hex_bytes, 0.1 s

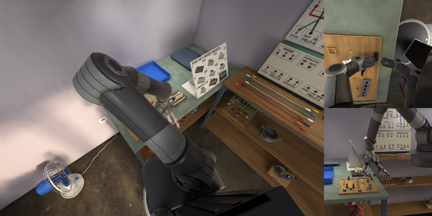R 14 791 451, 5 100 -6, 62 -8 -78, 13, tips 0 -19 158, 30 122 159, 0 17 160, -30 121 160. Camera 830, 0 82 57, 100 0 0

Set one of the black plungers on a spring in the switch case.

7FF7FD82E800800800EA0800800800800800800800800800800800800
